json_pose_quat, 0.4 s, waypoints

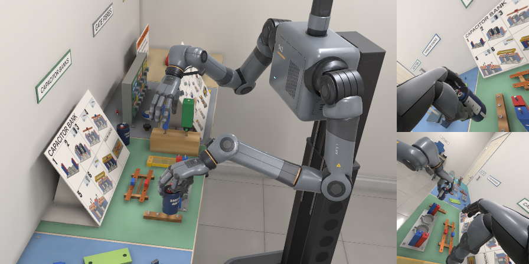R 492 -121 239, 12 17 -98, 56 80 21, 96, tips 17 -13 122, 29 106 123, 6 107 125, -18 107 121. L 538 180 143, 34 5 -94, -93 -13 -34, 45, tips 16 -15 124, 26 -76 124, 6 -77 124, -13 -40 61. Base. Camera 799 1281 1056, -25 -82 -52, -97 25 6
{"right": {"position": [0.492, -0.121, 0.239], "rotation": [0.034, 0.299, 0.949, 0.099], "gripper": 0.096, "thumb": [0.017, -0.013, 0.122], "index": [0.029, 0.106, 0.123], "middle": [0.006, 0.107, 0.125], "ring": [-0.018, 0.107, 0.121]}, "left": {"position": [0.538, 0.180, 0.143], "rotation": [0.134, -0.744, 0.645, -0.112], "gripper": 0.045, "thumb": [0.016, -0.015, 0.124], "index": [0.026, -0.076, 0.124], "middle": [0.006, -0.077, 0.124], "ring": [-0.013, -0.040, 0.061]}, "base": [0.000, 0.000, 0.000]}

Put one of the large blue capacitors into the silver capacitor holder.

{"right": {"position": [0.492, -0.120, 0.239], "index": [0.029, 0.106, 0.124]}, "left": {"position": [0.514, 0.121, 0.201], "rotation": [0.107, -0.601, 0.781, -0.134], "gripper": 0.031, "thumb": [0.019, -0.042, 0.118], "index": [0.025, -0.063, 0.122], "middle": [0.006, -0.064, 0.120], "ring": [-0.013, -0.041, 0.058]}}
